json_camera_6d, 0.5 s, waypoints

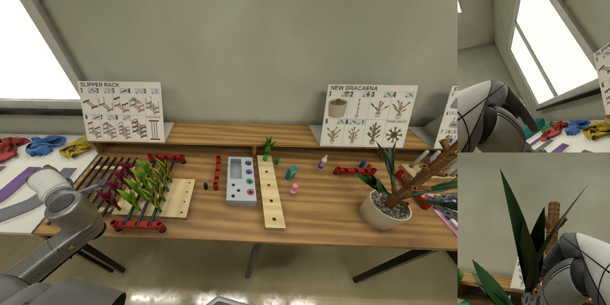R 605 146 493, -52 1 85, 17 -98 11, 0, tips 17 39 133, 18 61 135, 7 48 68, -11 46 61. L -554 89 566, -55 17 82, 63 73 27, 14, tips 15 -29 134, 17 -72 135, 7 -47 80, -11 -44 71. Base. Camera 714, 0 -73 -69
{"right": {"position": [0.605, 0.146, 0.493], "rotation": [-0.837, -0.199, -0.510, 0.166, -0.980, 0.111], "gripper": 0.000, "thumb": [0.017, 0.039, 0.133], "index": [0.018, 0.061, 0.135], "middle": [0.007, 0.048, 0.068], "ring": [-0.011, 0.046, 0.061]}, "left": {"position": [-0.554, 0.089, 0.566], "rotation": [0.546, -0.665, 0.509, 0.630, 0.727, 0.273], "gripper": 0.014, "thumb": [0.015, -0.029, 0.134], "index": [0.017, -0.072, 0.135], "middle": [0.007, -0.047, 0.080], "ring": [-0.011, -0.044, 0.071]}, "base": [0.000, 0.000, 0.000]}

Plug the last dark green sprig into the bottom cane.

{"right": {"position": [0.637, 0.186, 0.541], "rotation": [-0.875, -0.087, -0.477, 0.118, -0.992, -0.036], "gripper": 0.000, "thumb": [0.018, 0.049, 0.131], "index": [0.019, 0.052, 0.132], "middle": [0.007, 0.048, 0.069], "ring": [-0.011, 0.045, 0.061]}, "left": {"position": [-0.554, 0.088, 0.566], "rotation": [0.546, -0.665, 0.510, 0.630, 0.727, 0.273], "gripper": 0.014, "thumb": [0.015, -0.029, 0.134], "index": [0.017, -0.072, 0.135], "middle": [0.007, -0.047, 0.080], "ring": [-0.011, -0.043, 0.070]}, "base": [0.000, 0.000, 0.000]}
